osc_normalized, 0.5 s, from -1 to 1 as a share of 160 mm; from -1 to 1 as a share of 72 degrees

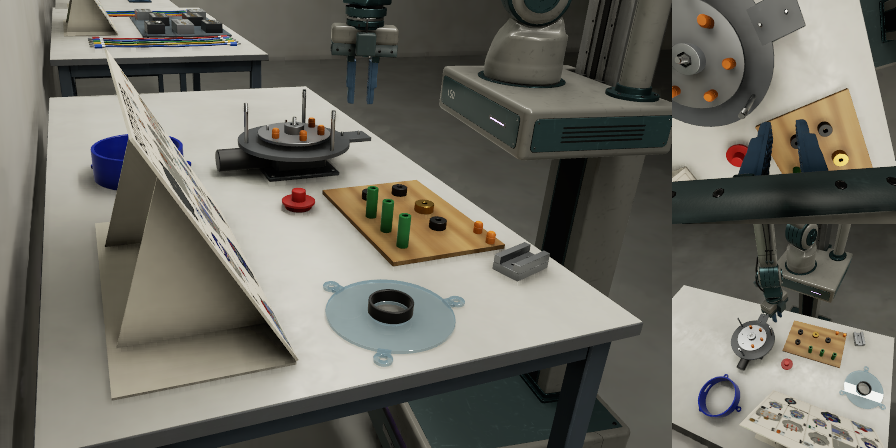R 396 40 162, 0 0 -100, -98 20 0, 23. Base. Camera 725 1112 431, -24 -87 -42, -97 25 4

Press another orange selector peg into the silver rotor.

[-0.348, 0.817, -0.084, 0.000, 0.000, 0.000, 0.58, 0.000, 0.000, 0.000]
